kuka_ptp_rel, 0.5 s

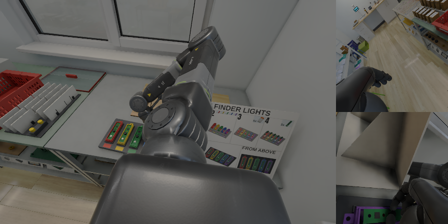R joints 59 107 -98 129 -78 76 47, 78 -402 46, 0 0 -100, -84 54 0, 2, tips 18 34 107, 19 57 109, 7 45 64, -10 42 57, -21 42 52. L joints 113 24 -57 78 69 -111 45, 517 139 524, 0 0 -100, -100 0 0, 96, tips 15 12 123, 21 -106 124, 4 -106 125, -13 -107 122, -28 -104 102. Torso joints 291. Base. Head -81 47. Camera 23 -81 601, 7 -67 -74, -99 -15 4

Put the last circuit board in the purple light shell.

R: PTP_REL {A1 -0.48, A2 -0.63, A3 -0.63, A4 -0.91, A5 -0.37, A6 -0.91, A7 -0.52}
R: GRIP(0.0)
R: SET_middle({middle_x 0.0, middle_y 0.0, middle_z 1.0})
R: SET_ring({ring_x 0.1, ring_y -1.4, ring_z 2.0})
R: SET_little({little_x 0.0, little_y 0.0, little_z 1.0})
